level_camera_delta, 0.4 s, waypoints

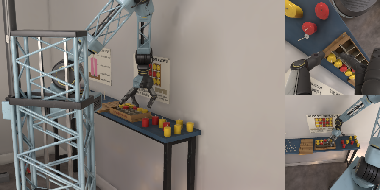R 3 515 2089, -1 100 9, -98 -2 18, 47, tips 0 -36 176, 30 123 158, 0 34 178, -30 124 158. Camera 609, 0 22 98, 100 0 0

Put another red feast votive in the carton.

R568500415490500502501t500500500i500502498m500500500r500501500
